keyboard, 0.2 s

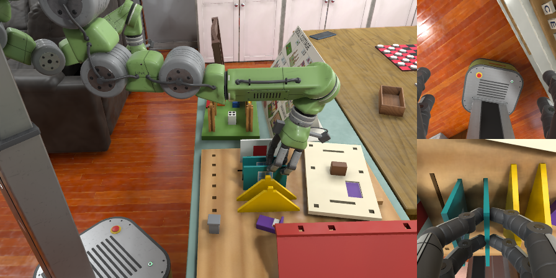R 155 584 701, -31 95 1, -1 0 -100, 0, tips 19 -7 146, 18 9 146, -18 8 147, -18 -8 146. L -279 552 1194, 0 100 0, 82 0 -58, 126, tips 18 74 147, 18 -74 147, -18 -74 147, -18 74 147. Base. Camera 679, -2 57 82, 100 4 0

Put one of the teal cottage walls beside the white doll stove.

R> r11 x1
